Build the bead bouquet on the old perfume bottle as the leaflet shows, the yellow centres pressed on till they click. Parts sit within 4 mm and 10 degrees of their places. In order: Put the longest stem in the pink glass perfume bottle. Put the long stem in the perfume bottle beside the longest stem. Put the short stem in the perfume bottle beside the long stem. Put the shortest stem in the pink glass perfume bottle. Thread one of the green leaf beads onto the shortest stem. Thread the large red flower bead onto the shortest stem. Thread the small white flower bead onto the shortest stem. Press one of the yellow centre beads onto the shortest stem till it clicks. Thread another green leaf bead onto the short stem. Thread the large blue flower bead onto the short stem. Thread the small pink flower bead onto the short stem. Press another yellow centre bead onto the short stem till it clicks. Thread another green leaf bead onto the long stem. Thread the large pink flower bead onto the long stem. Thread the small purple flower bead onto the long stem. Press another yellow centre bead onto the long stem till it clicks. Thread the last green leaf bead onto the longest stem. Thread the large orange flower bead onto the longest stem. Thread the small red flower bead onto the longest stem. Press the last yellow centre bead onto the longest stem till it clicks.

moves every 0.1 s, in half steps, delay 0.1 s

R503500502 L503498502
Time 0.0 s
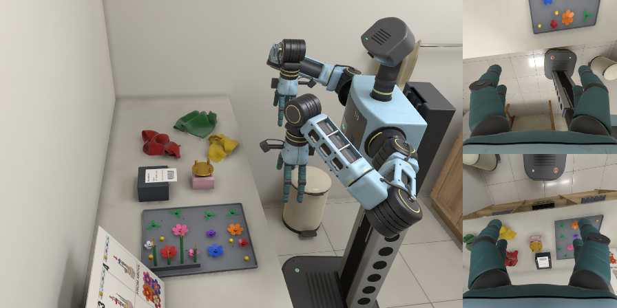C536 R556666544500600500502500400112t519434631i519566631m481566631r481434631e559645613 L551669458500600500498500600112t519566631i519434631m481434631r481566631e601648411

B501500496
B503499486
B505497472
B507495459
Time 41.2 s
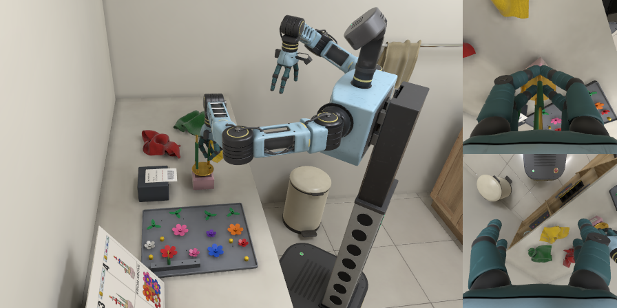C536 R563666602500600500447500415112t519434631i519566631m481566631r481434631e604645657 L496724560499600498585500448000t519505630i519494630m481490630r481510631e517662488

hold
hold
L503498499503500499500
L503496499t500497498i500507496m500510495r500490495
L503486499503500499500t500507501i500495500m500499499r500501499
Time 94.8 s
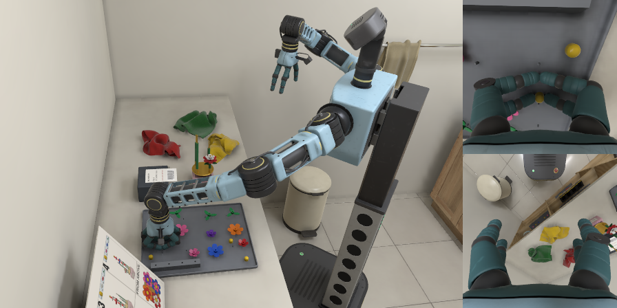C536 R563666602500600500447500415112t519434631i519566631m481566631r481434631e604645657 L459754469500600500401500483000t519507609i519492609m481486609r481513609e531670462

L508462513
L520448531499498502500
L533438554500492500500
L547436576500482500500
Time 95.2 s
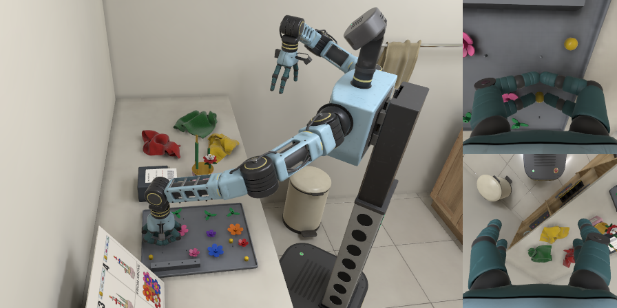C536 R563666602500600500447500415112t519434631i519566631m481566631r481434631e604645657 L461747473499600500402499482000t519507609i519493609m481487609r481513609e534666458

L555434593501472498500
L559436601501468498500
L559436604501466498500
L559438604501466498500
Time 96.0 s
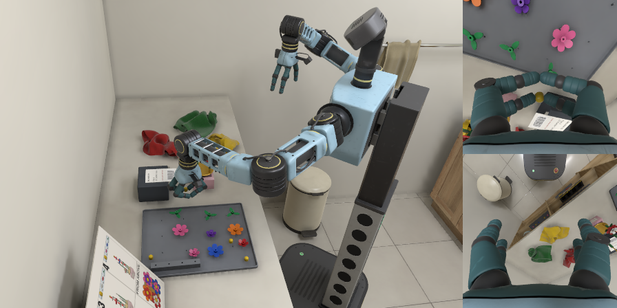C536 R563666602500600500447500415112t519434631i519566631m481566631r481434631e604645657 L481725508499600499415498447000t519507609i519493609m481487609r481513609e536661455

L562446608502466497500
L562450608502466497500e460506548
L558460606501470498500e459502549
L554474598501478498500e459506557
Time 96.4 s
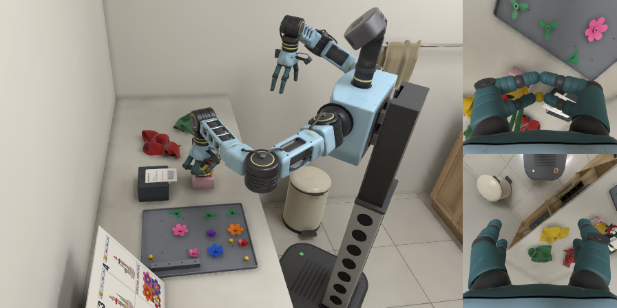C536 R563666602500600500447500415112t519434631i519566631m481566631r481434631e604645657 L491716527499600500428499431000t519507609i519493609m481487609r481513609e530662462

L545488579501486498500e467510548
L532496556e477508537
L519500532
hold
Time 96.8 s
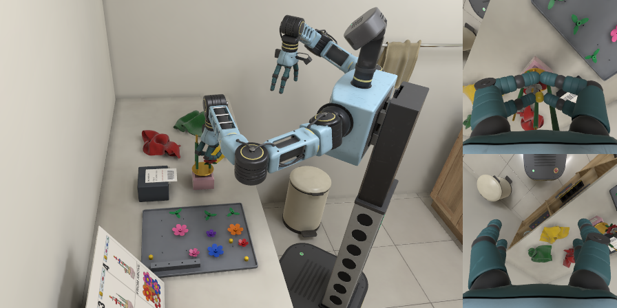C536 R563666602500600500447500415112t519434631i519566631m481566631r481434631e604645657 L498713540500600500434500425000t519507609i519493609m481487609r481513609e525663469

L505500506
hold
hold
hold
hold
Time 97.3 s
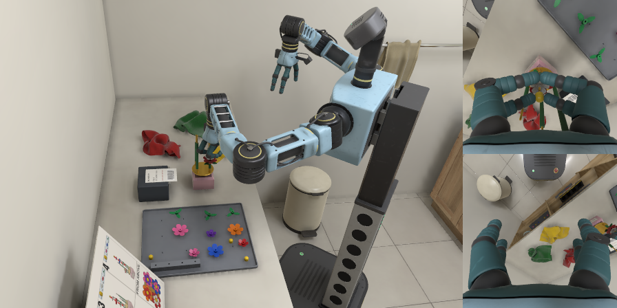C536 R563666602500600500447500415112t519434631i519566631m481566631r481434631e604645657 L499714542500600500434500425000t519507609i519493609m481487609r481513609e525663470

hold
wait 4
L503500499
L503504499
L501506498
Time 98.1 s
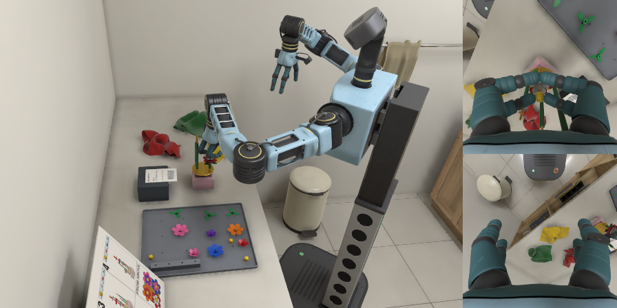C536 R563666602500600500447500415112t519434631i519566631m481566631r481434631e604645657 L499714541500600500434500425000t519507609i519493609m481487609r481513609e525664469

L500508500
L500508500
L502508501
L504508501
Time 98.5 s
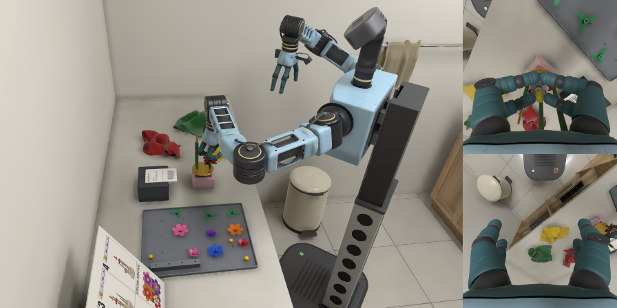C536 R563666602500600500447500415112t519434631i519566631m481566631r481434631e604645657 L498716541500600500434500425000t519507609i519493609m481487609r481513609e525664469

L506508502
L506508502
hold
hold
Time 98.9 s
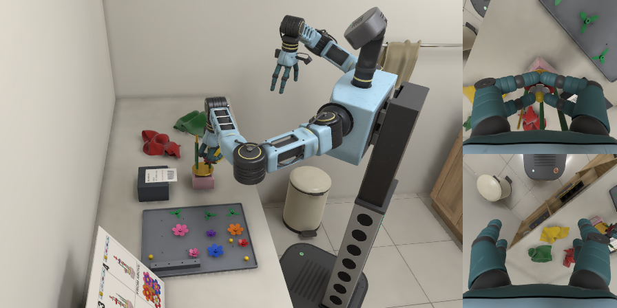C536 R563666602500600500447500415112t519434631i519566631m481566631r481434631e604645657 L499717542500600500434500425000t519507609i519493609m481487609r481513609e525664469

hold
hold
hold
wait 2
Lt500498499i500503498m500504498r500496498
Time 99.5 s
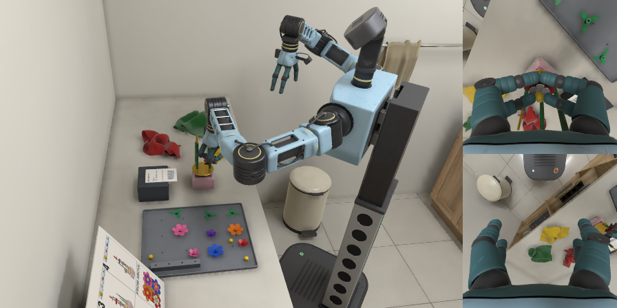C536 R563666602500600500447500415112t519434631i519566631m481566631r481434631e604645657 L499717542500600500434500425000t519507609i519493609m481487609r481513609e525664469

Lt500497497i500505496m500506496r500493496
L503500499t500495496i500507494m500509494r500491494
Li500507495
L503502499t500496498m500508495
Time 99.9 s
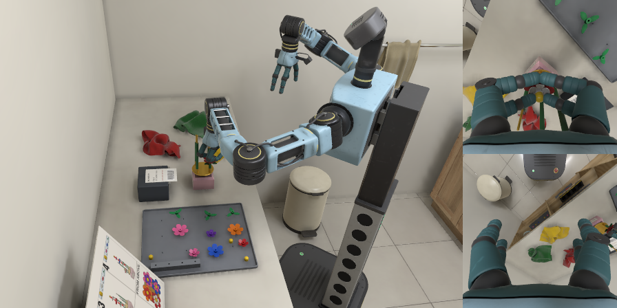C536 R563666602500600500447500415112t519434631i519566631m481566631r481434631e604645657 L499718541500600500434500425000t519505607i519494607m481488608r481512609e525664469

L502506501i500506496
L502508501r500492495
hold
hold
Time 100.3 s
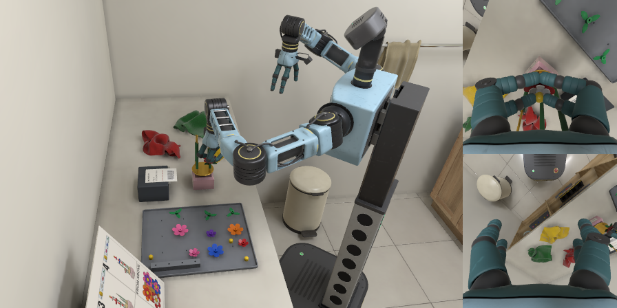C536 R564666602500600500447500415112t519434631i519566631m481566631r481434631e604645657 L499718542500600500434500425000t519505608i519494608m481488608r481512608e525665469

L503502499
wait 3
L503504499
L503506499
L503508499
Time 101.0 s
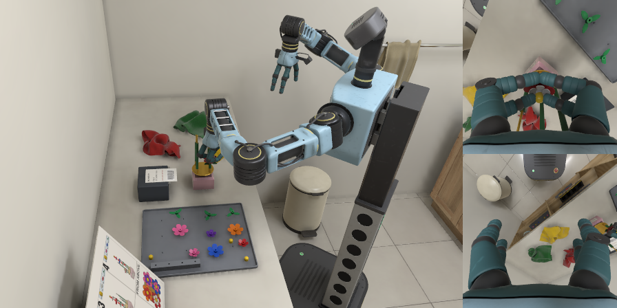C536 R564666602500600500447500415112t519434631i519566631m481566631r481434631e604645657 L499718542500600501434500425000t519505608i519494608m481488608r481511608e525665469

hold
hold
hold
hold
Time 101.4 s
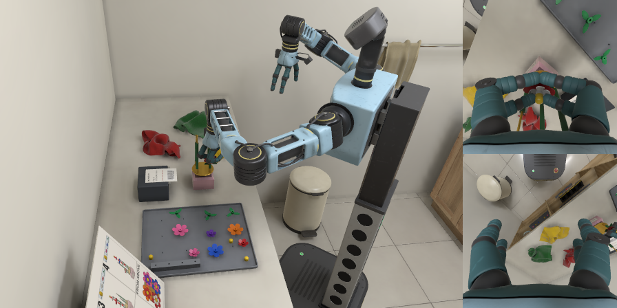C536 R564666602500600500447500415112t519434631i519566631m481566631r481434631e604645657 L499719542500600501434500425000t519505608i519494608m481487608r481511607e525665469

L503502499
L503498499t500501499i500501498m500505497r500496498
L503484499t500507500i500494500m500500499r500502500
L503470499t500510501i500490502m500496501r500505502
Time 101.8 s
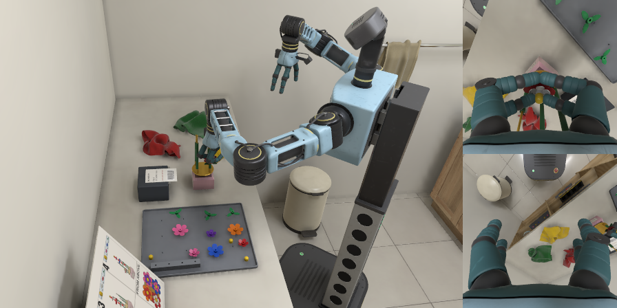C536 R563666602500600500447500415112t519434631i519566631m481566631r481434631e604645657 L499718542500600500434500425000t519508608i519493607m481487609r481512608e525665469

L502472501t500509502i500490502r500505502
Lt500505501m500497500r500505501
Lr500502500
L503498499t500501500i500499500
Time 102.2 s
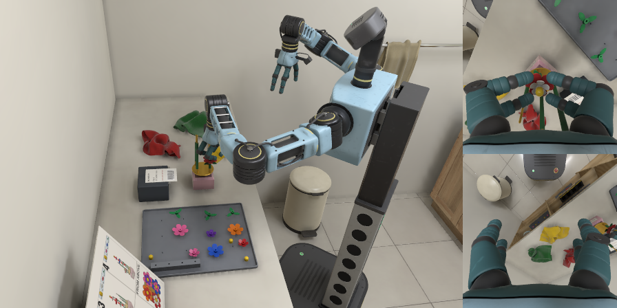C536 R563666602500600500447500415112t519434631i519566631m481566631r481434631e604645657 L499715542500600500434500425017t519517609i519483609m481483609r481517609e525664469

L503498499
L501496498
L500490493
L494484484
L482484463500508500500
L469492442500518500500
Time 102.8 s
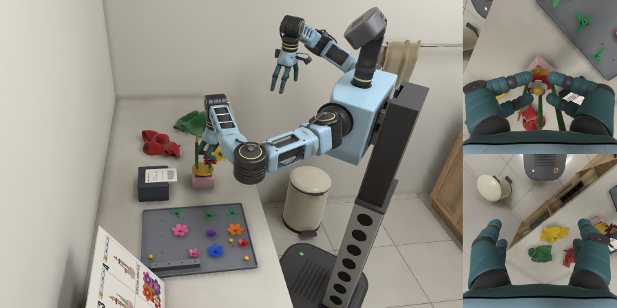C536 R563666602500600500447500415112t519434631i519566631m481566631r481434631e604645657 L498713540500600500434500425017t519517609i519483609m481483609r481517609e526663468

L460510434499532502500
L459526436499540502500
L459540443499544502500
L459548450500544500500t500497500i500503500m500504500r500496500
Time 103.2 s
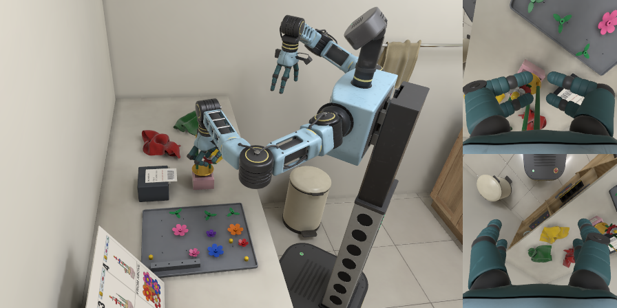C536 R563666601500600500447500415112t519434631i519566631m481566631r481434631e604645657 L490716528500600500420500440017t519517609i519483609m481483609r481517609e530662462

L459554454499544502500t500498499i500503499m500503499r500498499
L460558456499544502500t500497500i500503500m500503500r500497500
L461560458499544502500t500498499i500503498m500503499r500497499
L461560461499544502500t500500501i500501500m500500501r500500501
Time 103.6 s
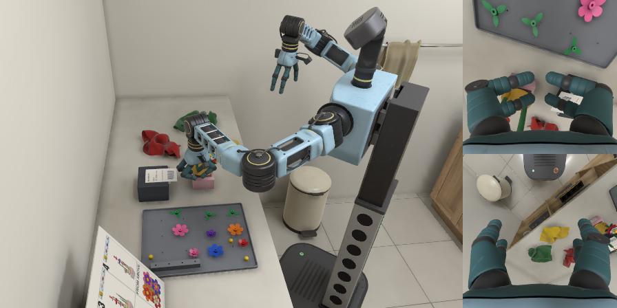C536 R563666602500600500447500415112t519434631i519566631m481566631r481434631e604645657 L482726520501600500407501464012t519514609i519486609m481486609r481514608e531664461

L461562466499544502500t500500501m500500501r500500501
L458564469501544503500
L458564473501540503500
L459560479501532503500
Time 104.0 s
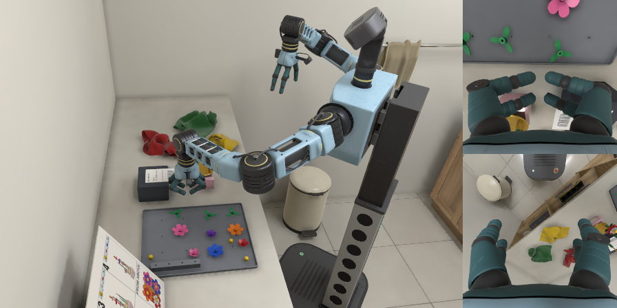C536 R563666602500600500447500415112t519434631i519566631m481566631r481434631e604645657 L475737513501600500400501491011t519514610i519487609m481486609r481514609e530667463

L469548486
L478534492499508502500
hold
L497506501
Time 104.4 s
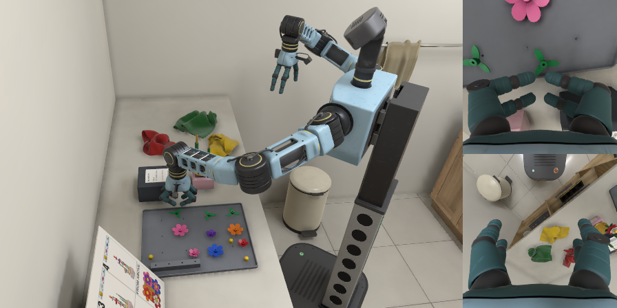C536 R563666602500600500447500415112t519434631i519566631m481566631r481434631e604645657 L469746511501600500400501502011t519514610i519487609m481486609r481514609e528670467

hold
hold
hold
L500516500
L499532497
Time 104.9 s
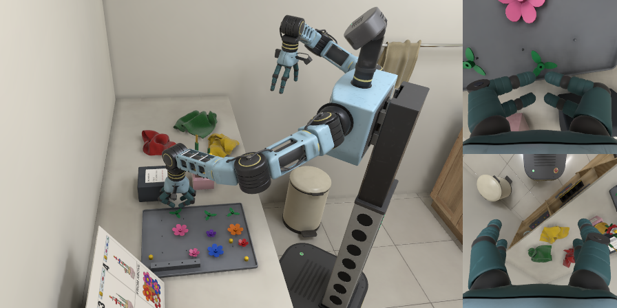C536 R563666602500600500447500415112t519434631i519566631m481566631r481434631e604645657 L468746511500600500400500502011t519514610i519487609m481486609r481514609e527670467

L499538497
L501530498
L502516501501502503500
hold
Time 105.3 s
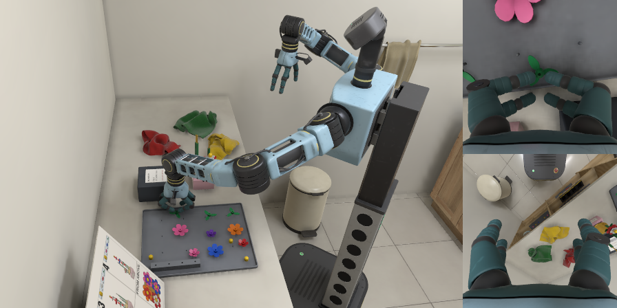C536 R563666602500600500447500415112t519434631i519566631m481566631r481434631e604645657 L468753510500600500400500502011t519514610i519487609m481486609r481514609e527673469

hold
L503498499500500500500t500494500i500505501m500505500r500495500
hold
Lt500500499i500501500m500505500r500495500
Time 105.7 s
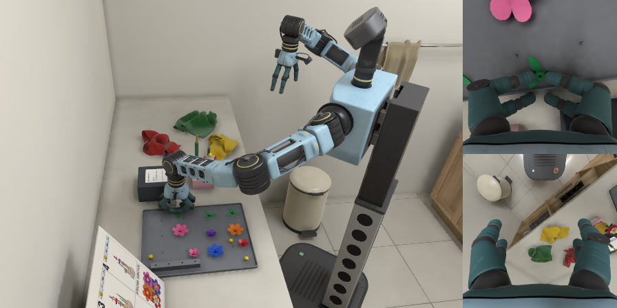C536 R563666602500600500447500415112t519434631i519566631m481566631r481434631e604645657 L468753510500600500400500503007t519511610i519488610m481488609r481512609e527672468

Li500499499m500505500r500495500
Lm500505500r500495500
Lt500497499i500503498m500501499r500499499
Lt500495498i500506497m500502497r500498497
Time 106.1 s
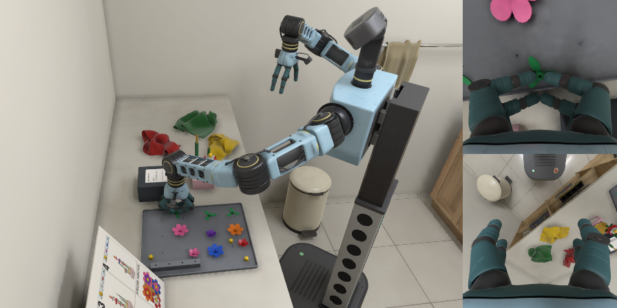C536 R563666602500600500447500415112t519434631i519566631m481566631r481434631e604645657 L468753510500600500400500503009t519513609i519487609m481493610r481507610e527673468

Lt500494497i500509495m500505494r500495494
Li500507496m500504496r500496496
Lt500498499i500504498m500501499r500499499
L503498499
